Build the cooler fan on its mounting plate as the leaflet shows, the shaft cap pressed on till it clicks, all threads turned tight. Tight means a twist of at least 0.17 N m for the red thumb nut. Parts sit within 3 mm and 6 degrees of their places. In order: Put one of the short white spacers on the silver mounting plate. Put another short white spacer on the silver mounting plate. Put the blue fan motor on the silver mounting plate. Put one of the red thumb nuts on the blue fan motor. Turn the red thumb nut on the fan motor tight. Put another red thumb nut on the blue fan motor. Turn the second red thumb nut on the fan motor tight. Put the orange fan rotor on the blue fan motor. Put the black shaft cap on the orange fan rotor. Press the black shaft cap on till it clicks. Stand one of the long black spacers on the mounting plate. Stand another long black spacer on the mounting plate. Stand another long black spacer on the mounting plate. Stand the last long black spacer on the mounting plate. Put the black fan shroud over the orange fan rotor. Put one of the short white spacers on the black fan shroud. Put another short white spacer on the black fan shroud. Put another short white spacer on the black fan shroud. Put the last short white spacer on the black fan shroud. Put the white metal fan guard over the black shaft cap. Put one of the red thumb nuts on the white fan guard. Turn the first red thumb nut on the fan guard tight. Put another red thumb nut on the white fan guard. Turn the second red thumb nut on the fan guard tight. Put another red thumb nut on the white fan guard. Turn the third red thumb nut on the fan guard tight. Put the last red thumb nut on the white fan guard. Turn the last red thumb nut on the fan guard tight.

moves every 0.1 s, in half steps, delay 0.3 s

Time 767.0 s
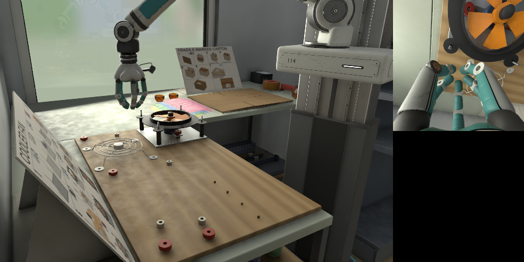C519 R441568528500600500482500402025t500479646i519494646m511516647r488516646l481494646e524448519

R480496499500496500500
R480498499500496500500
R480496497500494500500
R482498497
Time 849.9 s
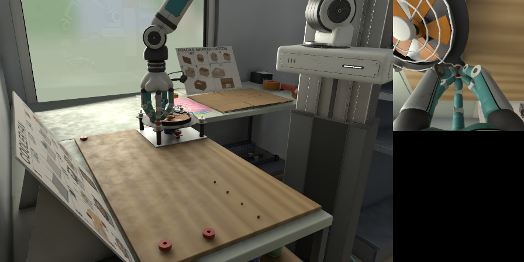C519 R469572503500600500478500402012t500485646i514495647m508512647r492511647l486495646e535431506

R502498500500392500500
R502498500500392502500
R504498501500392502500
R504498501500396500500
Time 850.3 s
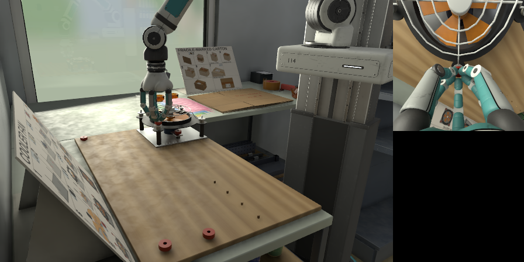C519 R469572503500600500545500411012t500485646i514495647m508512647r492511647l486495646e535432506

R502506500500428500500
R502516500500472500500
R502514500500530500500
R502510498500578500500
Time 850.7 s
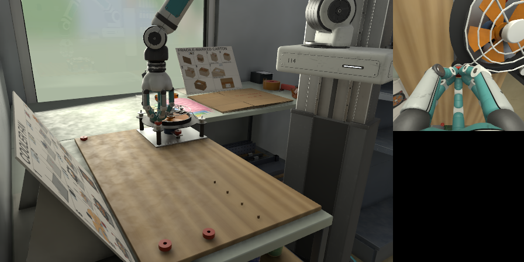C519 R469572503500600500597500476012t500485646i514495647m508512647r492511647l486495646e535432506

R502510498500602500500
R502510498500610500500i502500502
R502510498500610500500
R502510498500610500500
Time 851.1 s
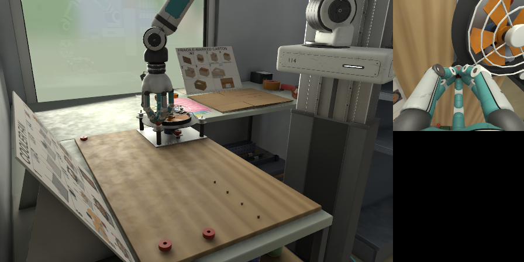C519 R469573503500600500586500449013t500485646i512495645m509511647r492512647l486495646e534432506

R502510498500610502500
R502510500500610502500i503501503r499500500
R500510500498610500500i503502503
R500510500498612500500i504502503
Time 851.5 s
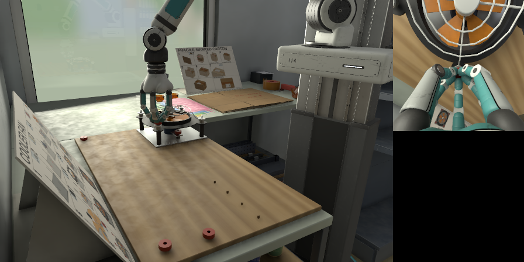C519 R469573503500600501524501403012t500485646i512495645m508511647r492511647l486495646e534432506

R500510500500612500500
R500510498500610502500i505502503
R500510498500610502500i506502503
R500510500500610500500r501500499
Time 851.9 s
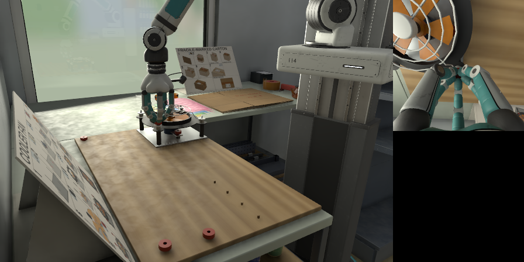C519 R469573503501600500447500415013t500485646i511495646m508511647r491512647l486495646e534432506

R500510500500610500500i507502504
R500510500500610500500i508502504
R500510502502610500500i509502504
R502510502502610500500r502500500
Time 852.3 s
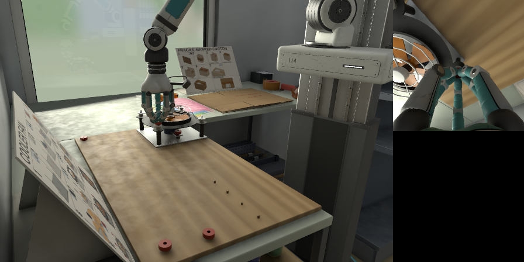C519 R469573503500600500403500477013t500485646i511495645m508511647r490512647l486495646e534432506

R502510500500610500500i510502505
R502508502500610500500i511502505r502499500
R502508502500610500500
R502510500500610500500i512501505
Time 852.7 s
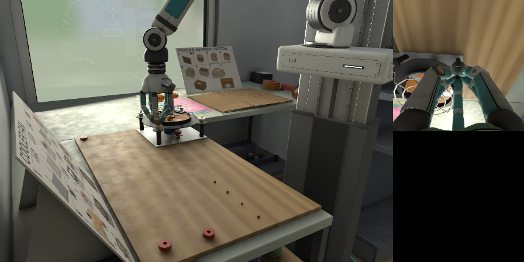C519 R469573503500600500415500553014t500485646i511496645m508512647r491513647l486495646e534432506

R502510500500610498500
R502510500500610498500i512501505r502498499
R502510500500610498500i513501505
R502510502500612500500
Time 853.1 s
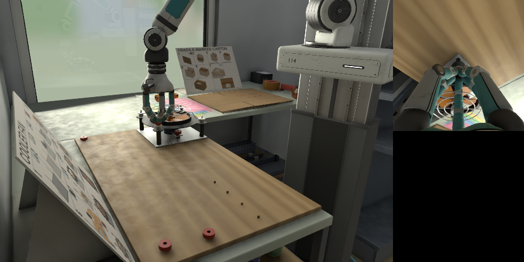C519 R469573503499600500479500598013t500485646i511496646m508512647r492513647l486495646e534432506

R502510502500612500500i513500505r501497498
R504510501500610500500r501496498
R504510501500610498500i514499505
R504508501500590498500i514499506
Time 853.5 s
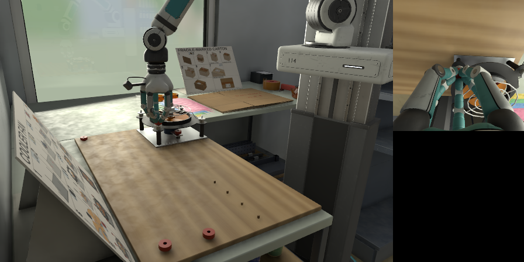C519 R469573503499600500555500584014t500485646i512497646m509512647r492513647l486495646e534432506

R504508501500548500500m499499499r501496499
R504508501498516500500
Rm498499499
R504510503i513498506
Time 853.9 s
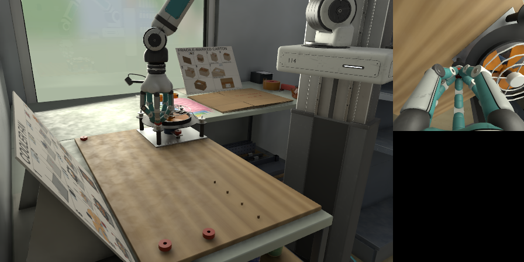C519 R469573503500600500595500531013t500485646i513497646m509512647r492512647l486495646e534432506

R504504503
R504496503
R502490502500482500500i513498506m498498498r501497498
R502490502500440500500i499499499m499499499r500500499
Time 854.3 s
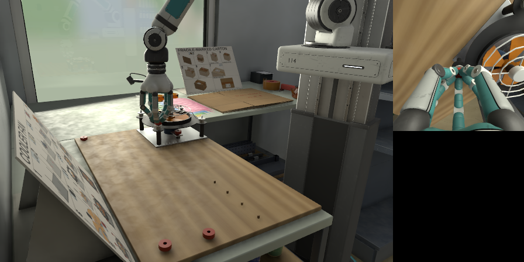C519 R469573503499600500596501528013t500485646i513497646m509512647r492511647l486495646e535432506

R502494500500408500500i491500496r499502500
R502498500500396500500i490501495m501501501
R502498500500394500500i493501497r499502501
R502498500500394500500
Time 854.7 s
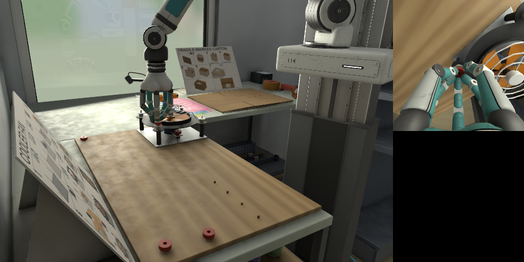C519 R469572503500600500584500554010t500485646i523495651m508511646r493509645l486495646e535431506

R502498500500392500500
R502498500500392500500
R502498500500394500500
R502498500500394500500
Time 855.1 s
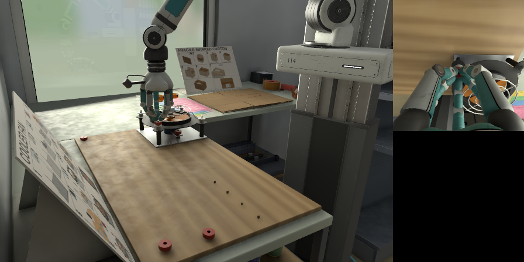C519 R469572503500600500522500598013t500485646i514496647m508511646r491511646l486495646e535431506

R504498501500394500500
R504500501498392500500
R502500500498392500500
R502498500500394500500
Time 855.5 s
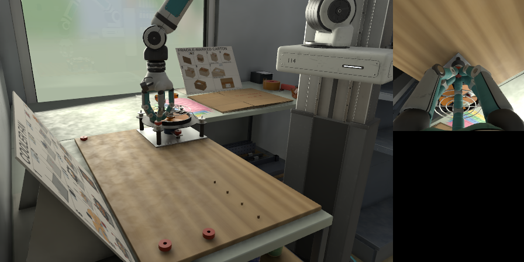C519 R469571503500600500446500584013t500485646i514496647m508511646r491511646l486495646e535431506

R502498500500394500500
R502498500500394500500
R502498500500394500500
R502498500500392500500
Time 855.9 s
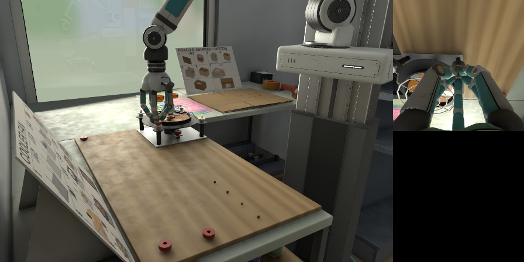C519 R469572503500600500405500531013t500485646i514496647m508511646r491511646l486495646e535431506

R502498500500392500500
R502498500500394500500
R502498500500394500500
R502498500500394502500
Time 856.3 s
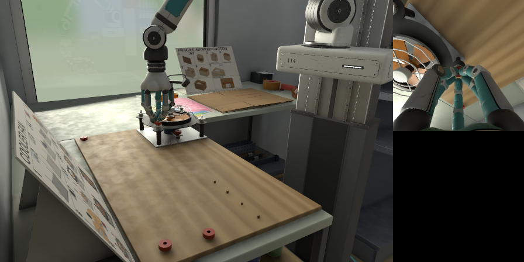C519 R469572503500600500416500445013t500485646i514496647m508511646r491511646l486495646e535431506

R504498501500392502500
R504498501500392500500
R502498500500394500500
R500498500500394500500
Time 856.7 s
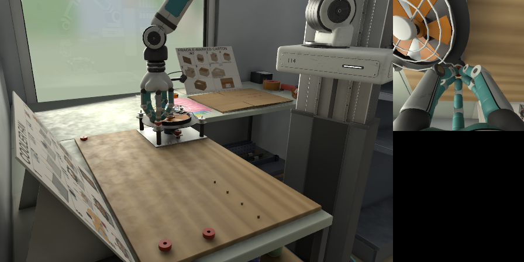C519 R469572503500600500470500405013t500485646i514496647m508511646r491511646l486495646e535431506

R502498500500394500500
R502498500500394500500
R504498501500392500500
R502500500500400500500
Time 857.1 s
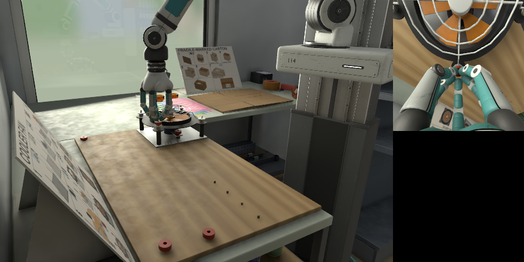C519 R469572503500600500555500416013t500485646i514496647m508511646r491511646l486495646e535431506

R502510500500438500500
R502518500500484500500
R502514500500538500500
R500510500500582502500
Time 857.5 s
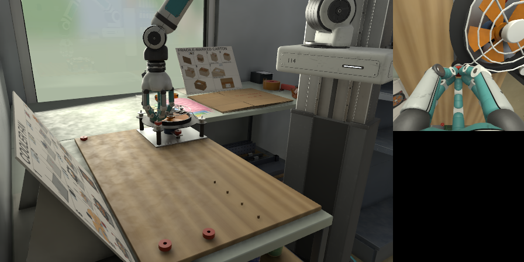C519 R469572503500600500597500474013t500485646i514496647m508511646r491511646l486495646e535432506

R500510500500602502500
R500508500500606502500m500502502
R500508500500606500500t500502499i496502498m499500500r502497498l504501498
R500508500500608500500t500506497i491504495m496495497r506493495l509503495
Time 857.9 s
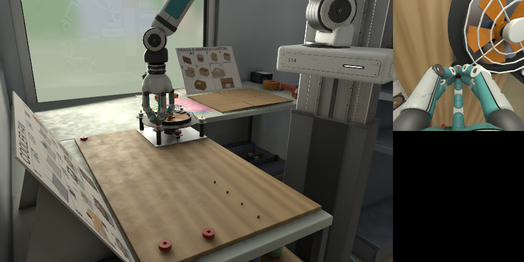C519 R469573503500600500582500443012t500485646i513495647m508510645r491511646l486495646e534432506

R500508500500608500500t500509495i486505492m493492494r508489492l513504492
R502508500500606502500m493492494l513504492
R502508500500606502500
R502508500500608500500i487505492m498498498l513504493
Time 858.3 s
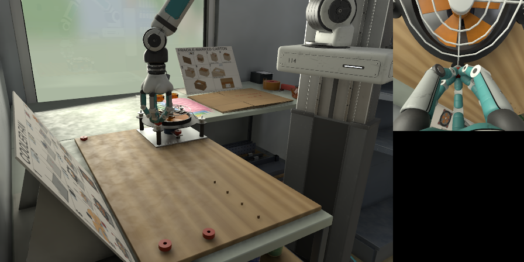C519 R469573503500600500519500402008t500487645i513495646m507508644r492511646l487496646e534433506

R502508500500608500500r507490493l512504493
R502508500500606500500i487504493m500501501
R502508498500606500500
R502508498500608500500
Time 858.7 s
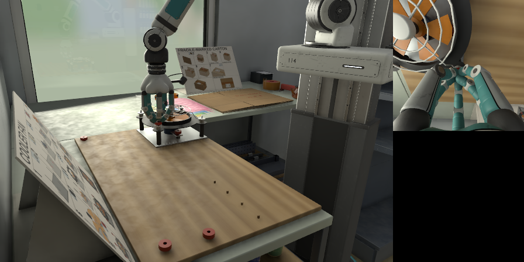C519 R469573503500600500446500416002t500488645i513496646m501502639r492511646l487496646e534433506

R502508498500608500500
R502508498500608500500t500506497i488504493m501501501r506490494l511503494
R502508498500608500500
R502508498500606500500m501502501
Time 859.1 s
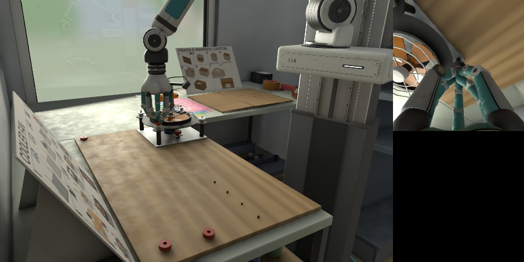C519 R469573503500600500403500477003t500488645i513495646m501502639r493511646l487497646e534433506

R502508498500606500500t500505497i489505494r505490494l511501494
R502508498500608500500i490505495m501502502l510500495
R502506498500608500500t500504498i491506495m501502502r503490495l510499495
R502506498500608500500t500503498
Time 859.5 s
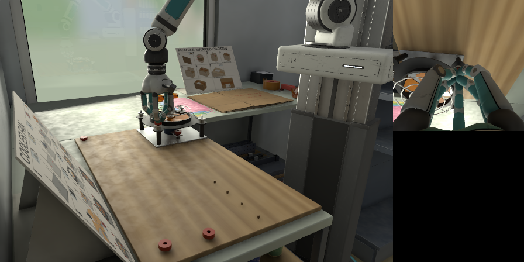C519 R469573503500600500409500542003t500488645i513494646m502502640r493512646l487498646e534433506

R500506500500608500500
R502506500500602500500i493506496m501503502r501490496l510494496
R502506498500566500500
Rt500505498i491508495m500502501r502488495l512493496
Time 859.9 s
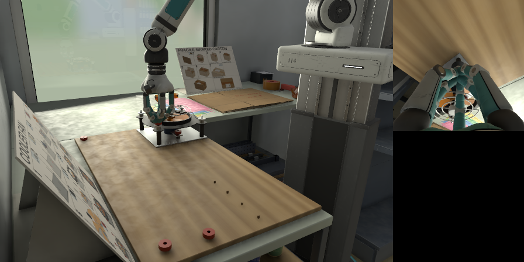C519 R469573503500600500473500596004t500488645i511492646m503503640r496514646l485504645e534433506

Ri491508494m499501500r502488494l512492495
hold
R502504498i491507494m500501500r503490494l511495495
R502498498t500501499i495505496m502505502r501493496l507494497
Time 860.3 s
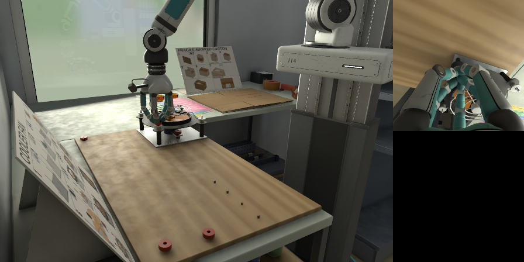C519 R469574503500600500510500599005t500488645i511491646m503503641r497514646l485506645e534433506

R502490498500504500500t500494500i503502499m506511504r496500499l499491500
R502488498500506500500t500490502i509501501m509514506r493505501l493490502
R500492500500506502500t500490502i509501501m508513505r493505501l492492502
R502502502t500494501r494503501l494494502
R504508503500498500500
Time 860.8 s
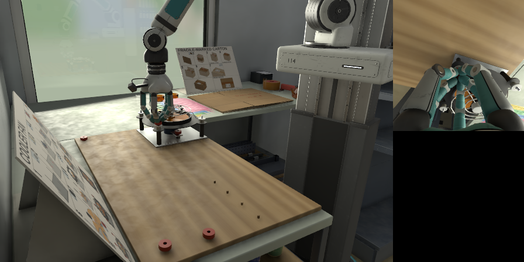C519 R469572503500600500512500599015t500483645i514493645m508511644r493515646l485499645e535432506

R504512501500492500500
R502512500500488500500r499500500
R502510500500482500500
R502506500500476500500
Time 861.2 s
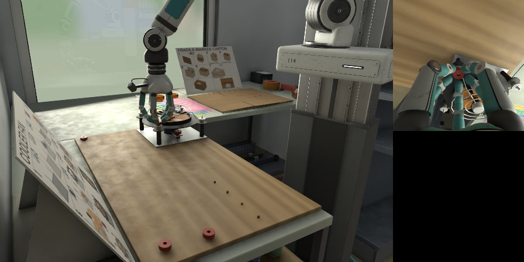C519 R469574503500600500511500599029t500477646i521493647m513518647r487518647l479493647e534433506

R502502500500482500500
R502500500500492500500
hold
Rt500501500i498500500m499499500r501499500l502501500
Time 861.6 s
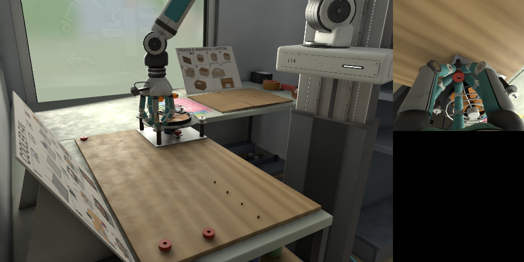C519 R469576503500600500497500600029t500477646i522493647m513518647r487518646l479493647e533434506

Rt500505500i495501500m497496500r503497500l505502500
Rt500508500r503496500
Rt500505500i495502500m497496500r503496500l505502500
Rt500499500i495502500m497496500r501500500l501500500
Rt500504498i495502497m497495497r504495497l506502497
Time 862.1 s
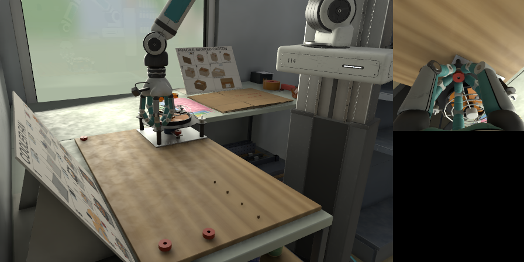C519 R469576503500600500496500600024t500480646i519494647m512516647r488516647l481494647e533434506

Rt500511494i486504491m492488491r509488491l515505491
Rt500517490i479507485m487482485r515481485l523507485
R502498500500502500500t500512493i484506490m490486490r512486490l517505489
R502496500500510500500t500512493i484506490m490486490r512486490l518505489
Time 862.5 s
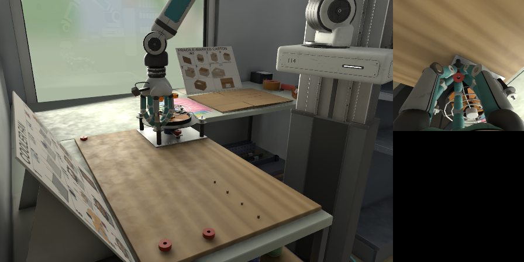C519 R469576503500600500496500600020t500483646i516494647m510514647r488515647l483495647e533434506

R502496500500518502500t500514492i482507488m489484488r513484488l520506487
R502496500500522502500
R502496500500524500500t500511495i485507491m490487491r510486491l517503491
R502496500500526500500m489488491
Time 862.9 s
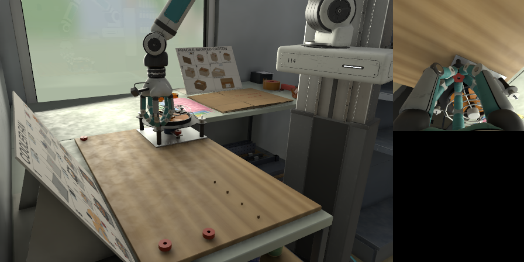C519 R469576503500600500503500600018t500484646i515494646m510514646r489515646l484496646e533434506

R502496500500524500500t500512494i484509490m487487490r510485490l518502490
R500496500500524500500t500514492i482511488m485486488r510482488l521501488
R500498500500524500500t500515491i480513486m482485486r510480487l523501486
R500496500500526502500t500516491i479514485m481484485r510479486l524500485
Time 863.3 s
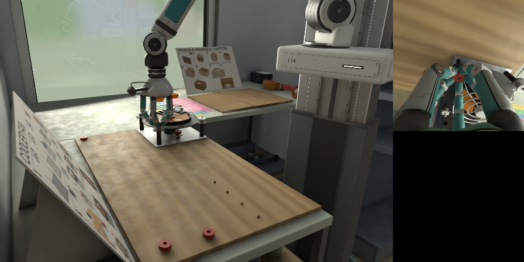C519 R469576503500600500519500598018t500484646i515492646m512513646r491515646l484497646e533434506

R502496500500526502500t500515491i480514485l525499485
R502496500500526500500i480515485r510478486
R502496500500526500500
R502496500500526500500i480516485m480485485r509478486l525497485
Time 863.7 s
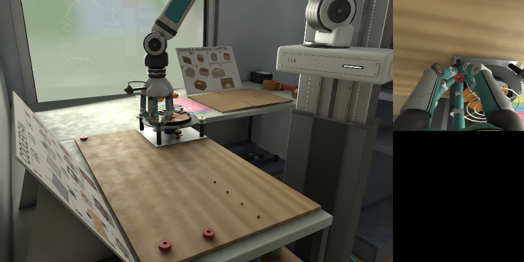C519 R469576503500600500538500593018t500484646i515492646m513512646r491515646l484498646e533434506

R502496500500524500500
R502496500500516500500
hold
Ri480517484m480485485l525496485
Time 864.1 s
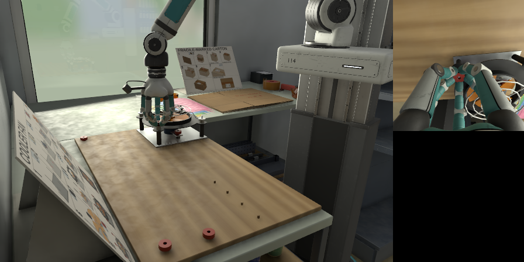C519 R469576503500600500553500585018t500484646i515493646m512513646r491515646l484497646e533434506

hold
hold
Ri481518484m479486485r509478486l525495485
Rt500508496i489507494m490492494r505488494l513500494
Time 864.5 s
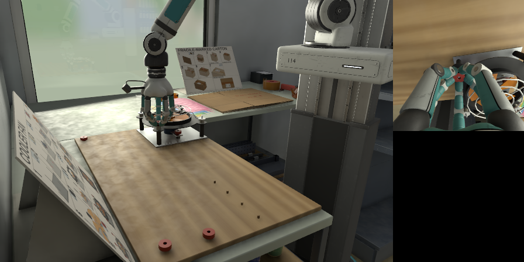C519 R469576503500600500555500583018t500484646i515493646m512513646r491515646l484497646e533434506

Rt500501500i500499500m500499500r501500500l500501500
R502498500t500499500i500499500m501500500r501501500l500501500
R502498500i500500499r500500499l500500499
Rt500499499i500500499m500500499r500500499l500499499
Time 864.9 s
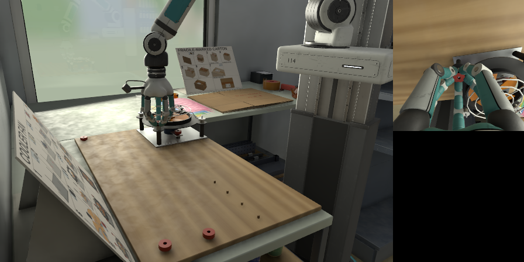C519 R469576503500600500555500583019t500484646i516493647m511514646r490515647l484496647e533434506

Ri501500499m500501499r500500499l499499499
Rt500497499i503499499m502503499r498502499l497498499
Ri503499500
Rt500498500m501502500l498499500
Rt500499501i502501501m500501501l499499501
R502498500500480500500t500499501m499501501r500500501l499499501
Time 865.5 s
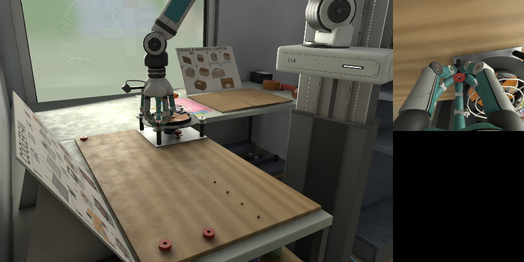C519 R469576503500600500556500583025t500480646i519491646m514516646r488518646l481496646e533434506

R502498500500448500500t500499501r499500501
R502498500500424500500t500499500i500501500l500499500
R502498500500416500500i500501500m499500500
R502498500500434500500
